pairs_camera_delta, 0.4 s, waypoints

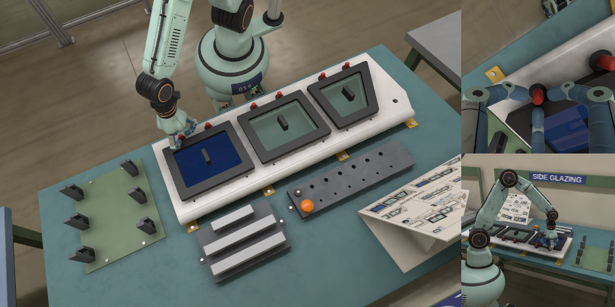R -168 -55 952, 11 46 88, 80 48 -36, 29, tips 0 -23 132, 20 11 132, -19 11 132. Base. Camera 866, -11 -46 -88

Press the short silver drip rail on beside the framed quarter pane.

position x=-5 y=-22 z=-41 grip=-1 thumb thumb_x=+0 thumb_y=-1 thumb_z=+0 index index_x=+0 index_y=+0 index_z=+0 middle middle_x=+0 middle_y=+1 middle_z=+0
